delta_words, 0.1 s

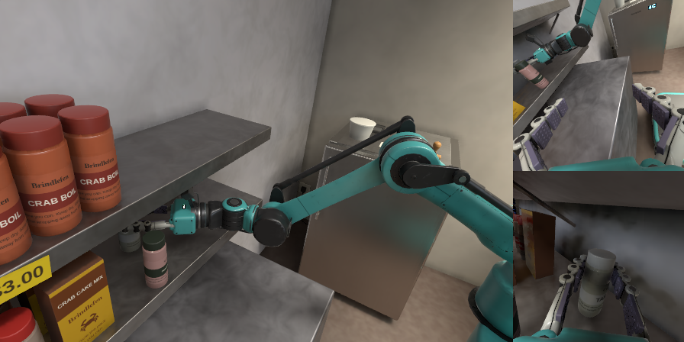R -266 452 575, -98 0 -19, -19 0 98, 44. L 85 488 245, 1 38 93, 98 17 -8, 116. Camera 549, 4 46 89, 100 -9 0

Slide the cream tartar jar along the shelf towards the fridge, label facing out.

R right 30 up 1 away 33 cw 13 close 10 L right 0 tipaway 0
